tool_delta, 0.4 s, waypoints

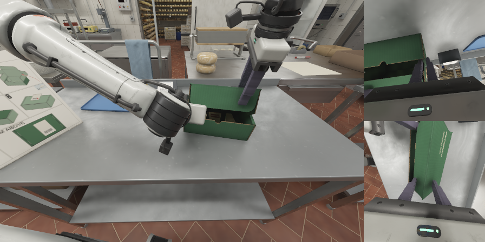R 193 191 347, 5 98 21, 20 -22 95, 53. L 19 267 367, 17 56 81, -98 -2 21, 13. Base. Head 13 41. Camera 1171, 0 66 75, 100 0 0

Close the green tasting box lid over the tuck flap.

R499502502499500500499 L500500499502500499513 B500500500
